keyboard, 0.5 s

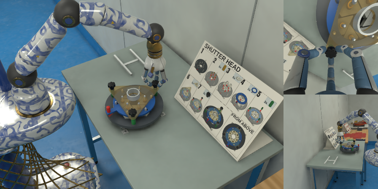R 23 874 997, 0 100 0, -73 0 68, 28, tips 0 -22 146, 20 11 146, -18 11 146. Base. Camera 994, -3 69 73, 100 4 0

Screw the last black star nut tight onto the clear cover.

> f1 e63 x15 thumb 0 3 -2 index -4 -2 -1 middle 3 -3 -2
